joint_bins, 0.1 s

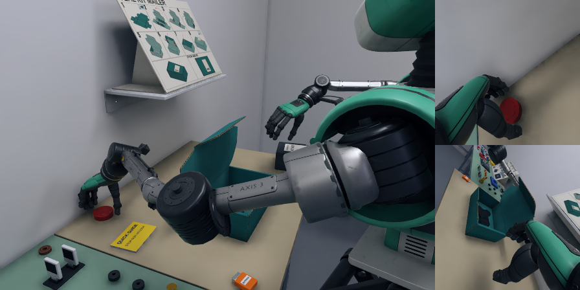R joints 81 84 -79 115 130 -50 -71, 432 -223 171, 24 24 -94, 14 95 27, 76, tips 15 1 125, 21 92 126, 4 93 126, -13 93 122, -28 94 108. L joints 65 32 -55 55 36 -58 40, 697 305 26, 2 2 -100, -96 -29 -3, 75, tips 15 -1 124, 21 -93 125, 4 -90 125, -13 -93 122, -28 -94 108. Torso joints 290. Base. Camera -59 648 521, 63 -69 -37, -74 -67 1

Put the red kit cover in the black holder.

128 128 128 128 128 128 128 203 128 128 128 128 128 128 128 128 128 128 128 128 128 128 128 128 128 128 127 128 128 128 208 128 128 128 128 128 128 128 127 128 128 128 128 128 128 128 128 128 128 128
